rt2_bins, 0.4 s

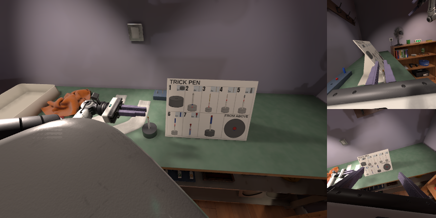R 366 -139 504, 58 57 -58, 46 -82 -34, 128. L 340 418 158, 66 -75 -1, -75 -66 0, 18. Head 46 43. Camera 127 60 556, 50 53 -68, 72 -69 0

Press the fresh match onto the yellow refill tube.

0 128 128 128 128 128 128 0 145 139 128 147 145 167 219 128 128
